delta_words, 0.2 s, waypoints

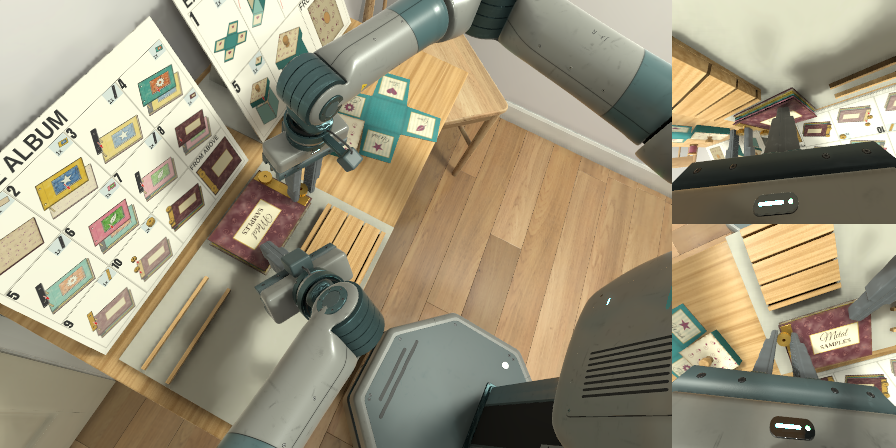R 26 679 384, 1 100 0, -80 1 -60, 24. L -24 683 262, -40 70 59, -82 0 -57, 0. Base. Camera 732, 12 90 42, 99 -13 0

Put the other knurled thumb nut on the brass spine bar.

R left 2 down 2 near 1 cw 33 close 23 L down 4 tipaway 0 open 1 B500500500
